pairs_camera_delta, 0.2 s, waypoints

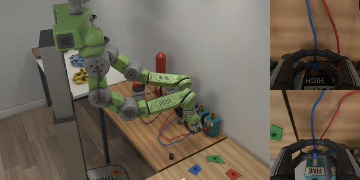R 334 231 1519, 27 77 58, -50 -40 77, 0, tips 19 -7 132, 18 6 131, -18 11 129, -18 -12 129. L 300 170 1703, 6 86 51, -48 -43 77, 0, tips 19 7 129, 18 -6 130, -18 -11 129, -18 11 128. Base. Camera 1061, -5 -86 -51

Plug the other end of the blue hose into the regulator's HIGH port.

R: position x=+1 y=+0 z=+1 rotation rx=+0.0 ry=-0.1 rz=+0.1 thumb thumb_x=+0 thumb_y=+24 thumb_z=-22 index index_x=+0 index_y=-32 index_z=-32 middle middle_x=+0 middle_y=-31 middle_z=-26 ring ring_x=+0 ring_y=+32 ring_z=-26 | L: position x=+16 y=-11 z=+4 rotation rx=+0.1 ry=+0.4 rz=-0.6 thumb thumb_x=+0 thumb_y=-20 thumb_z=-16 index index_x=+0 index_y=+31 index_z=-28 middle middle_x=+0 middle_y=+31 middle_z=-25 ring ring_x=+0 ring_y=-29 ring_z=-24 | base forward=+0 left=+0 turn_left=+0.0
